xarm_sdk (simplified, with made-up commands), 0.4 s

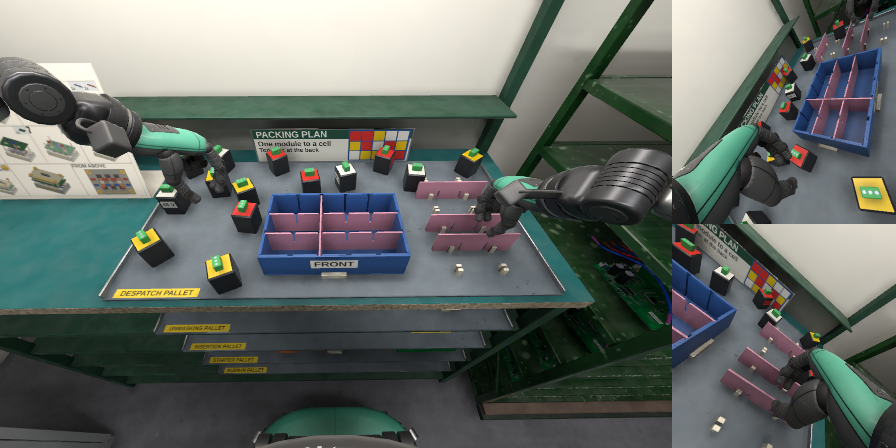R 445 -298 97, 6 -1 -100, 100 1 6, 21, tips 14 29 125, 23 65 125, 6 65 125, -10 40 66, -22 39 60. L 474 228 161, 0 0 -100, -76 64 0, 25, tips 15 -27 124, 23 -67 125, 6 -67 125, -10 -41 66, -21 -39 59. Base. Head -1 43. Camera 125 -1 461, 66 -1 -75, -1 -100 0
right.set_servo_cartesian([445.2, -297.9, 97.1, 176.4, 0.4, 90.3])
right.set_gripper_position(187)
right.move_thumb(14.5, 28.8, 124.6)
right.move_index(23.4, 64.9, 125.5)
right.move_middle(6.4, 64.9, 125.1)
right.move_ring(-10.1, 40.1, 65.9)
right.move_little(-21.7, 38.8, 59.8)
left.set_servo_cartesian([473.5, 227.7, 160.9, 179.8, 0.0, -130.1])
left.set_gripper_position(221)
left.move_thumb(14.8, -26.9, 124.5)
left.move_index(23.3, -66.9, 125.5)
left.move_middle(6.4, -66.8, 125.4)
left.move_ring(-9.6, -40.5, 65.6)
left.move_little(-21.5, -39.1, 59.4)
base.move(0.0, 0.0, 0.0)
head.move(-0.7, 42.9)

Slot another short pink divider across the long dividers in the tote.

right.set_servo_cartesian([445.2, -297.4, 92.5, 176.4, 0.6, 90.5])
right.move_thumb(14.5, 29.1, 124.6)
right.move_index(23.4, 64.5, 125.4)
right.move_middle(6.4, 64.9, 125.0)
right.move_ring(-10.1, 40.2, 65.8)
right.move_little(-21.4, 38.7, 59.8)
left.set_servo_cartesian([473.4, 227.8, 161.0, 179.8, 0.0, -130.1])
left.move_thumb(14.7, -27.0, 124.5)
left.move_index(23.7, -67.3, 125.8)
left.move_middle(6.4, -66.1, 125.6)
left.move_ring(-9.7, -40.6, 65.5)
left.move_little(-21.2, -38.4, 58.7)
base.move(0.0, -0.1, 0.0)
